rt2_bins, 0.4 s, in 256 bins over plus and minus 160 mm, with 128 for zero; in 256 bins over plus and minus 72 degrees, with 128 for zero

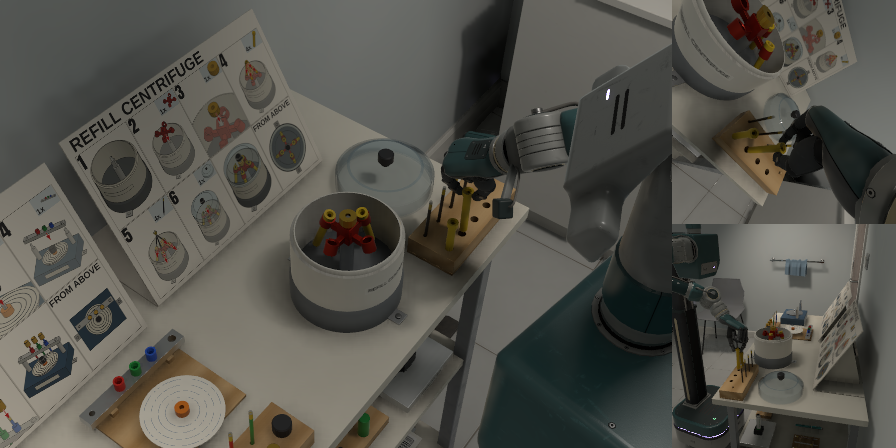R 484 -346 134, 12 -32 -94, 93 35 0, 5, tips 15 32 124, 16 61 125, 7 44 68, -10 40 61, -21 40 55. Base. Camera -114 509 1169, 49 -47 -74, -68 -73 1

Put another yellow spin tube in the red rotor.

0 136 150 191 131 128 126 255 128 128 128 128 128 128 128 129 126 128 129 127 128 129 128 128 128 128
